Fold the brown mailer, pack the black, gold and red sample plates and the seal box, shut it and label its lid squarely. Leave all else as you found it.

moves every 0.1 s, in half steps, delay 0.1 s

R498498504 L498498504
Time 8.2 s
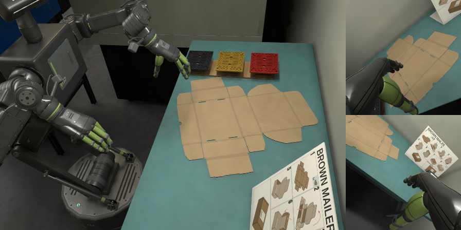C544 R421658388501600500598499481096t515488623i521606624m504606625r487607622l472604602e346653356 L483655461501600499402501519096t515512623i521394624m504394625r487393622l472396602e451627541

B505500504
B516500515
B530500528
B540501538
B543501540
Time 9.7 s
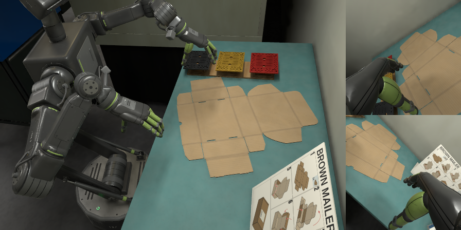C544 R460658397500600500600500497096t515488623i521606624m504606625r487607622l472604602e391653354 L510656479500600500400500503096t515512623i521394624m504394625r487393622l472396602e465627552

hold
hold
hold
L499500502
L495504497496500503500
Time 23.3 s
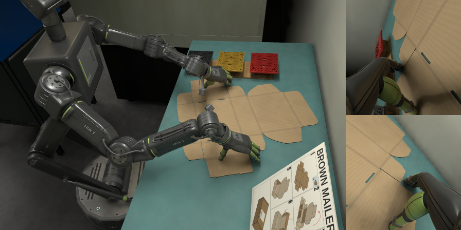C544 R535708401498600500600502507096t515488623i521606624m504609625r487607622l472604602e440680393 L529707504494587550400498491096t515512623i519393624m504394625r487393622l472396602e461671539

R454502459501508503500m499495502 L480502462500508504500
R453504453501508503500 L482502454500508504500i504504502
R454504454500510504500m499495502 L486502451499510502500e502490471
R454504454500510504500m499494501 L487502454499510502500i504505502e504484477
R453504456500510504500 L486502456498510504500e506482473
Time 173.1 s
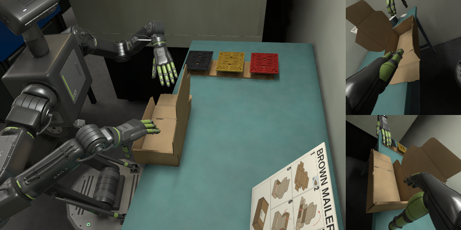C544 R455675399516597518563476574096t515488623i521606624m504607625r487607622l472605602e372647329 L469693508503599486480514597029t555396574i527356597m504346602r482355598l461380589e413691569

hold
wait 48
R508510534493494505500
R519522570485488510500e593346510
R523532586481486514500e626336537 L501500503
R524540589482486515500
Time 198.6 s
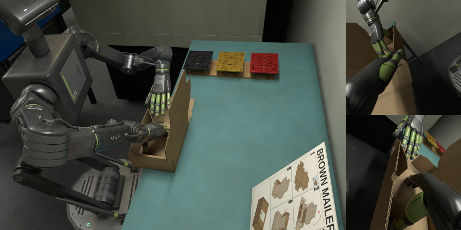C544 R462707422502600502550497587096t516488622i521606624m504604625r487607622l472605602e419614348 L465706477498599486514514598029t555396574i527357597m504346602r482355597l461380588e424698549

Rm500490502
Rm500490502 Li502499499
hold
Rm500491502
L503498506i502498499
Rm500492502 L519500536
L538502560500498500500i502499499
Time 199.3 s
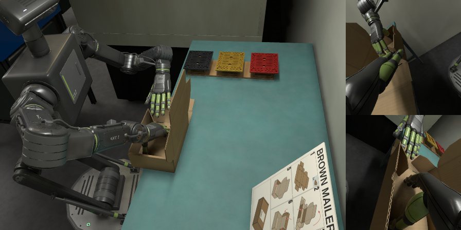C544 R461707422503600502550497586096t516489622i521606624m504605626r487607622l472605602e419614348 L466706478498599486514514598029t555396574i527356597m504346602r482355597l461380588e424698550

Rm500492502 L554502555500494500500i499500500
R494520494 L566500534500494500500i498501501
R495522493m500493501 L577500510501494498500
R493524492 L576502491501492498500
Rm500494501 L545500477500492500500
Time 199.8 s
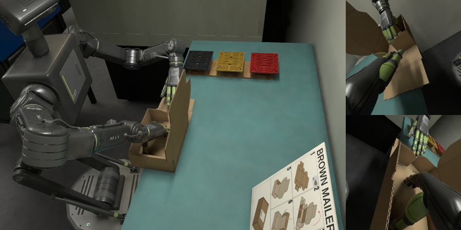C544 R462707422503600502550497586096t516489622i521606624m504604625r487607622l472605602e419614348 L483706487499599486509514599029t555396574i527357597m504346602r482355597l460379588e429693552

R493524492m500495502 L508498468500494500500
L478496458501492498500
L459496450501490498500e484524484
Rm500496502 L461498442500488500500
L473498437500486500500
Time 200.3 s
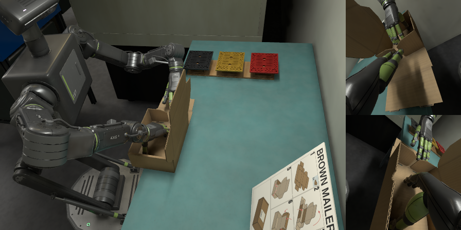C544 R461707422503600502550497586096t515489622i521606624m504604625r487607622l472605602e419614348 L481706477500599486501514599029t555396574i526357597m504347602r482355597l460379588e431695546

L484500434500486500500
Rm500497502 L492500441500486500500
L496498466
Rm500498502 L500498488
Rm500498502
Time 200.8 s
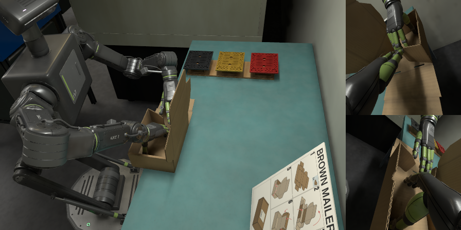C544 R461707422502600501550498586096t515489622i521606624m504605625r487607622l472605602e419614348 L477706464501599487491514599029t555396574i526357597m504346602r483355598l460379588e430698539

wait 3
Rm501499502 L502500501
hold
Lr499499499
Rm500500502 L502500501
Lr499499498
hold
Rm500500502 Lr499499498
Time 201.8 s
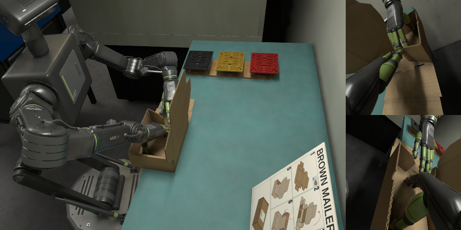C544 R461707422503600502550497586096t515490622i521606624m504605626r487607622l472605602e419614348 L478706464501599486491514599029t555396574i526357597m504346602r483355597l460379588e430698539

hold
Rm500501501 Lr499500500
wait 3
Rm500502500
Lr499501501
hold
Rm500502501
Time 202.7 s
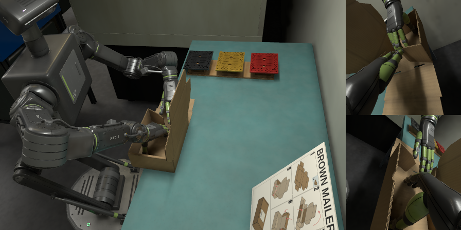C544 R461707422502600501550498586096t515490622i521606624m504606625r487607622l472605602e419614348 L478706464501599486491514599029t555396574i526357597m504346602r483356597l460379588e430698539

Lr498501501
hold
hold
Rm500503501
Lr499500500
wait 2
Lr499499500
hold
Lr499498498
Rm500504501 Lr499501501
Lr500503503
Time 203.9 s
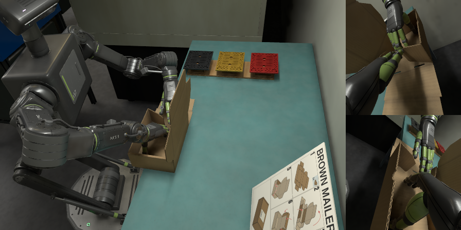C544 R461707422502600501550498586096t515490622i521606624m504606625r487607622l472605602e419614348 L478706464501599486491514599029t555396574i526357597m504346602r482356599l460379588e430698539

Lr499498497
Lr499495494
Lr499494492l500498496
Lr499495493
Lr499497494l500501500
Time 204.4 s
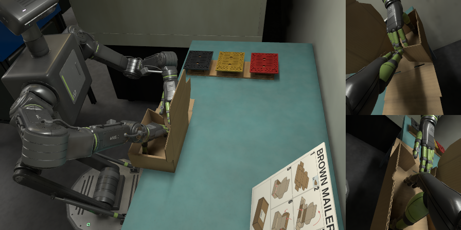C544 R461707422502600501550498586096t515490622i521606624m504606625r487607622l472605602e419614348 L478706464501599486491514599029t555396574i526357597m504346602r482356599l460379588e430698539

Lr499496494l499498497
Rm500505501 Lr499496494
Lr499497493
Lr499497493
Rm500505500 Lr499499496
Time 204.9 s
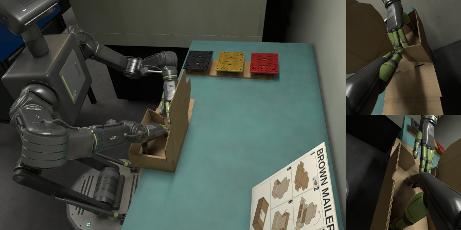C544 R461707422503600502550497586096t515490622i521606624m504606626r487607622l472605602e419614348 L478706464501599486491514599029t555396574i526357597m504346602r482354597l460379588e430698539

Lr499496493
Lt501501501r499499499
hold
Rm500505500 Lr499501502
Lt500500499r499501502
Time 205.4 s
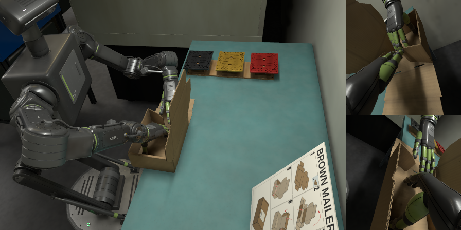C544 R461707422502600501550498586096t515490622i521606624m504606626r487607622l472605602e419614348 L478706464501599486491514599030t556396575i526357597m504346602r482353592l460379588e430698539

Lr499501502
Lr500501503
hold
Lr500501502l500498497
hold
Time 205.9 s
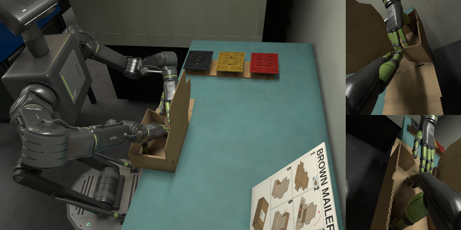C544 R461707422502600501550498586096t515490622i521606624m504606625r487607622l472605602e419614348 L478706464501599486491514599029t555396574i526357597m504346602r482354595l460379588e430698539

Lr499502502
Rm500506499
hold
Lr499501502
Lr499501502
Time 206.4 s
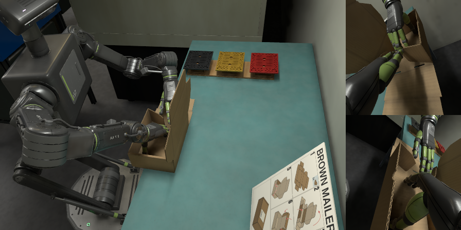C544 R461707422502600501550498586096t515490622i521606624m504606625r487607622l472605602e419614348 L478706464501599486491514599029t555396574i526357597m504346602r482356597l461379588e430698539

Lt500500501r499501501
L503500504r499500500
Rm500506501 L501498528t499500500
L500494555t501500500r499499499
L497492567t501500500
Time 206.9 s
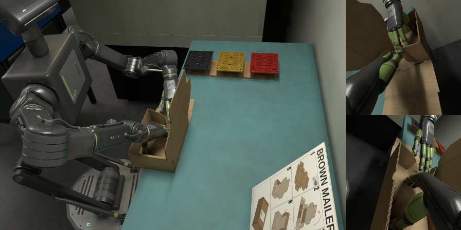C544 R461707422502600501550498586096t515491622i521606624m504607625r487607622l472605602e419613348 L478706468501599486491514599029t555396574i526357597m504346602r482356598l461379588e430698540

L495492571
L494490570r501500499
L494490565
L497494542t501500500
L500498516
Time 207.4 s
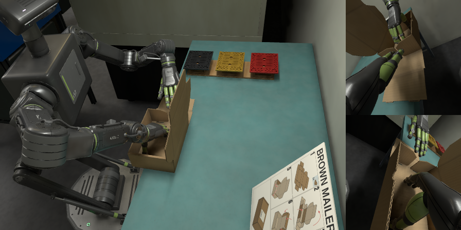C544 R461707422502600501550498586096t515490622i521606624m504606625r487607622l472605602e419614348 L476703485502599486491514599029t556396574i526357597m504346602r482356598l461379588e424696553

Rm500506500 Lt499500500
Lt497499500
Lt496499500
Lt499499500
hold
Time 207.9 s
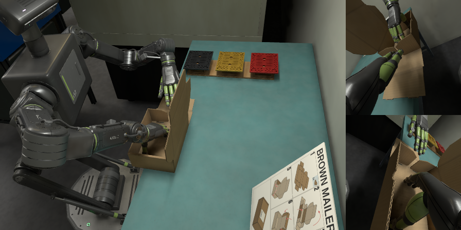C544 R461707422502600501550498586096t515490622i521606624m504606625r487607622l472605602e419614348 L476703486501599486491514599029t554396574i526357597m504346602r483356597l461379588e424696554

hold
Ll500501501
Ll499498497
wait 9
Rm500507499
hold
hold
Rm500505500
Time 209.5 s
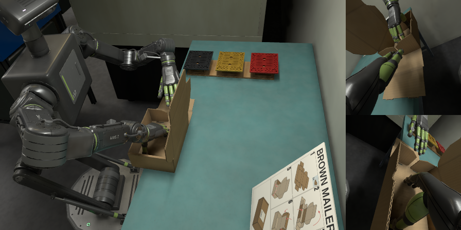C544 R461707422502600501550498586096t515490622i521606624m504608625r487607622l472605602e419614348 L476703486501599486491514599029t555396574i526357597m504346602r483356597l460379588e424696554

Rm500504500
hold
Rm500503501
hold
Rm500502501
Rm500502501
Rm500501501
hold
hold
Rm500500501
hold
hold
Rm500499502
hold
hold
hold
Rm500498501
hold
hold
hold
Rm500497502
hold
hold
hold
hold
Rm500496502
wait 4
Rm501495502 L460516506490486485500e428534522
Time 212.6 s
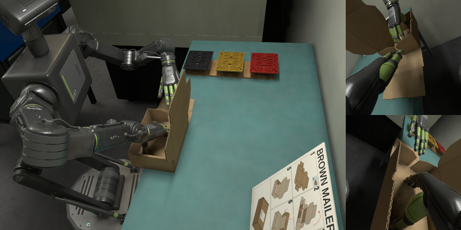C544 R461707422502600501550498586096t515489622i521606624m504607625r487607622l472605602e419614348 L476703486501599486491514599029t555396574i526357597m504346602r483356597l460379588e424696554

R495522493 L423532512480474471500e355546559
Rm500495502 L407536515477470467500l500498497e329518586
L411532513476472469500e333482588
R495520493 L421538511478476470500e341458577
R495520493 L430546511480476471500e354444559
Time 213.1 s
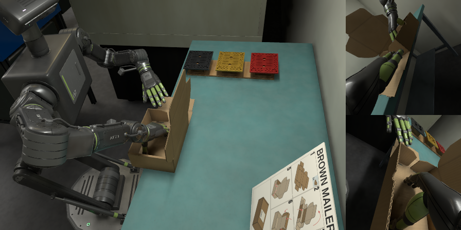C544 R461707422502600501550498586096t515489622i521606624m504607625r487607622l472605602e419614348 L457711488530591472475536590029t555396574i526357597m504346602r483356597l461380588e390700570

L436550508482478474500e382444540
R495518493m501494502 L445548504486484481500
L464554499492492489500
L492566498498496495500
Rm501493502 L514564496
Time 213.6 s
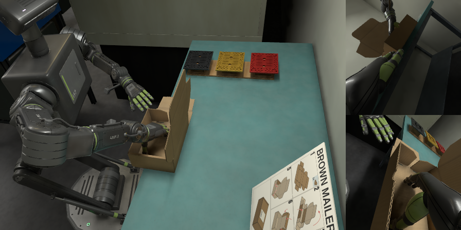C544 R461707422502600501550498586096t515490622i521606624m504608625r487607622l472605602e419614348 L444725490550580467471552580029t555396574i526357597m504346602r483356597l461380588e362689579

Rm501492502 L529544493
L538524489
L546508487499500502500
L538502489
L519500495
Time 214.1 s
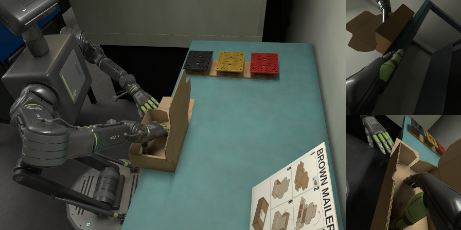C544 R461707422502600501550498586096t515490622i521606624m504608625r487607622l472605602e419614348 L453734487551580467470552580029t555396574i526357597m504346602r483356597l461380588e371693577

Rm500491501
hold
Rm500491502
R495518493
hold
Rm501491502 L501496498
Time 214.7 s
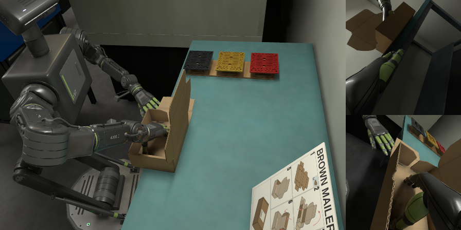C544 R461707422502600501550498586096t515489622i521606624m504607625r487607622l472605602e419613348 L454734487550580467470552580029t555396574i526357597m504346602r483356597l461380588e373695576

Rm501490502 L502480501
L507464504501502498500r500501501
L519462511504504493500r500501502
L532466516506508489500
L539466508505512491500r499499500e557468529
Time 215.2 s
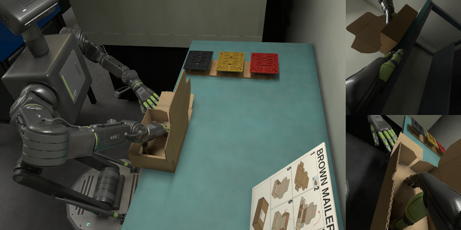C544 R461707422502600501550498586096t515489622i521606624m504607625r487607622l472605602e419613348 L457727489552579468474551582029t555396574i526357597m505347602r483357599l461380588e374693577

L538464498504514497500r499498498
Rm501489502 L524458490499516513500
L510452485495516529500m498498497
Rm501489503 L503446481495514538500
L501444482498514537500m498496495
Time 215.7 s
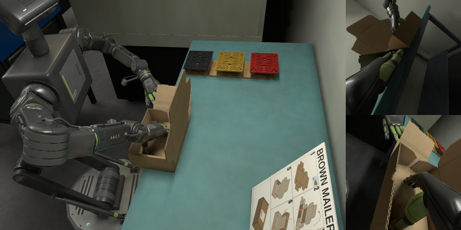C544 R461707422502600501550498586096t516489622i521606624m504607625r487607622l472605602e419613348 L463717487538584462480548585027t555396574i527358598m505349605r482355597l461380588e391685583

L499442481500514532500i500498497
L500442479502512526500
L501444478505510519500i501497497
L500450479508508514500i501498498m501499499
L500468488507504508500i501498498m501500501
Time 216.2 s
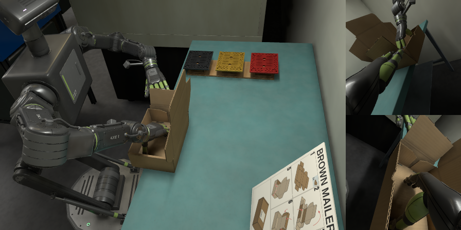C544 R461707422502600502550497586096t516489622i521606624m504607625r487607622l472605602e419614348 L462702483511592462478540589029t555396574i526357597m503346600r482355597l461380588e405683580

Rm500489502 L498488495m501501501
L499498497
Lm500501501
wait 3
L500498496
Li501499498
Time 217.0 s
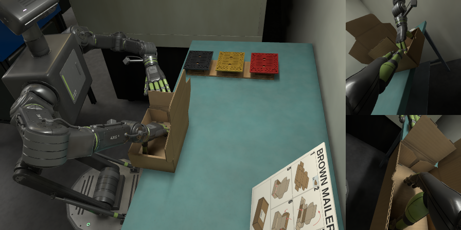C544 R461707422502600502550497586096t516489622i521606624m504607625r487607622l472605602e419614348 L461699482509593464478537590029t555396574i527356596m504347602r482355597l461379588e410682579

hold
Li501500499
hold
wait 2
Li500500501
hold
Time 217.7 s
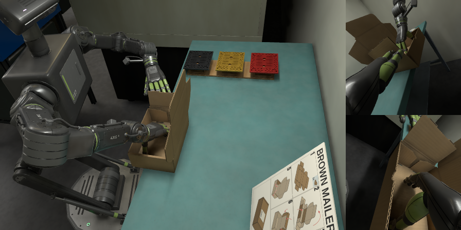C544 R461707422502600502550497586096t516489622i521606624m504607625r487607622l472605602e419614348 L461699481509593464478537590029t555396574i527356596m504347602r482355597l461379588e410682578

hold
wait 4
Rm500488501
hold
hold
hold
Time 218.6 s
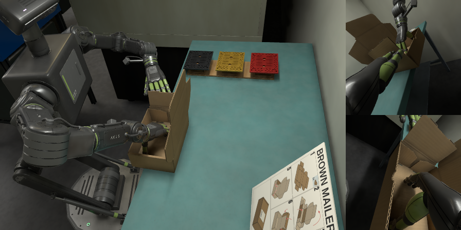C544 R461707422502600501550498587096t516488622i521606624m504606625r487607622l472605602e419613348 L461699481509593463478538590029t555396574i527356597m504347602r482355597l461379588e410682578

hold
Rm500488502
hold
Rm501488503
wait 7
Li500501500
hold
hold
Li500501501
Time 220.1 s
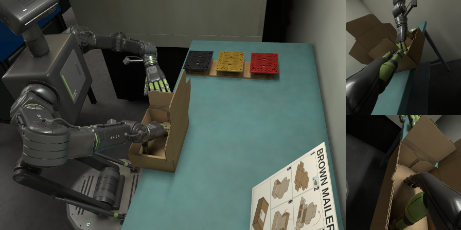C544 R461707422502600502550497586096t516489622i521606624m504606625r487607622l472605602e419614348 L461699481509593463478538590029t555396574i526357597m504347602r482355597l461379588e410682578

hold
hold
Li501499500
Li500499499
Li500498499
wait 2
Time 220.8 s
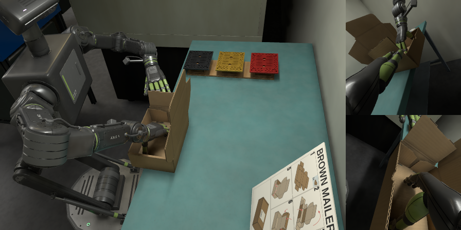C544 R461707422502600502550497586096t516489622i521606624m504606625r487607622l472605602e419614348 L461699481509593464478537590029t555396574i526357597m504347602r482355597l461379588e410682578

Li501501501
Rm500488503 Li501502502
Li501502501
Li501500499
Li501498497
Rm500488502 Li500498498
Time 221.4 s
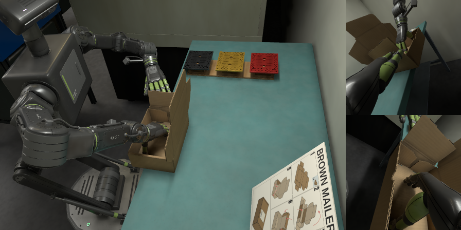C544 R461707422503600502550497586096t516489622i521606624m504606626r487607622l472605602e419614348 L461699481509593464478538590028t555396574i527359599m504347602r482355597l461379588e410682578

Li500497497
Li500499499l500501501
Li500498498l499498497
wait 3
Li501499499
Rm500489501 L497492489502502501500
L491478470506504501500i501500499l500498497
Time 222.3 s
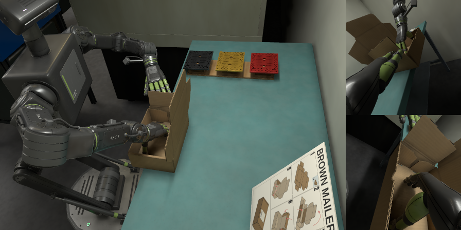C544 R461707422503600502550497587096t516489622i521606624m504606626r487607622l472605602e419614348 L461699481509593464478537590029t555396574i526356596m504347602r482355597l460379588e410682578

L484470455511504501500i501501500
L477476446516502504500i501500499
Rm501489502 L473492449520500504500i501499499
L471512461522500505500m503499499
L477522476520498504500i500500501
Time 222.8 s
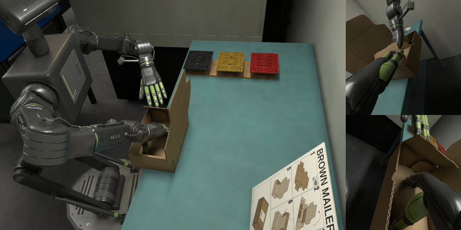C544 R461707422502600501550498587096t515488622i521606624m504606625r487607622l472605602e419614348 L457695471506596474478526594029t555396574i527356596m501347602r482355597l461380588e422684569

L486516488m505501501
Lm505501501
Lm505502502
Rm500489503 Li500499499m504503503
Lm503504504
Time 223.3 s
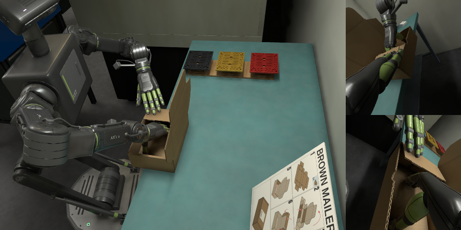C544 R462707422502600501550498586096t516488622i521606624m504606625r487607622l472605602e419614348 L454698469504598482476518595031t555396574i527355596m505344599r482355597l461380588e426685566

L498500499i500501500m503503504
Li500500499
Li500501501
Lm502504505
Rm500488502 Lm502505505
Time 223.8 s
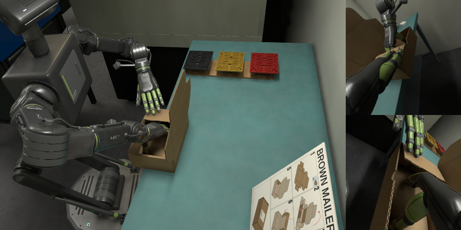C544 R461707422502600502550497586096t516489622i521606624m504607625r487607622l472605602e419614348 L454698469504598482476518595030t555396574i527356596m505345600r482355597l461380588e426685566

hold
Lm502505505
hold
Lm501505506
hold
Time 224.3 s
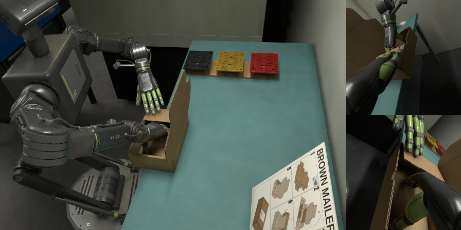C544 R461707422502600502550497587096t516489622i521606624m504607625r487607622l472605602e419614348 L454697469504598482477518595029t555396574i527356597m505346601r482355597l461379588e426685566

hold
hold
hold
hold
Lm500504504
hold
